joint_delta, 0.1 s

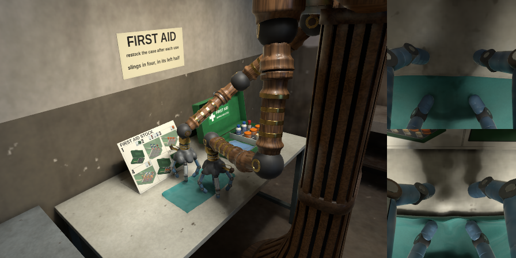R joints -3 50 -99 51 57 -59 -153, 610 119 828, 4 0 -100, -77 -64 -3, 75, tips 0 -47 179, 47 0 179, 0 47 179, -48 0 179. L joints -59 -17 30 100 10 -89 -21, 386 144 830, -8 0 -100, -63 77 5, 95, tips 0 57 179, 57 0 179, 0 -57 179, -57 0 179. Torso joints 650. Base. Camera -231 1122 1678, 56 -73 -40, -81 -59 -5

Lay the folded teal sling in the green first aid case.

R497498501494499505498501t500500500i500501500m500501500r500500500 L501499498496500506500501t500500500i500500500m500500500r500500500 B500500500
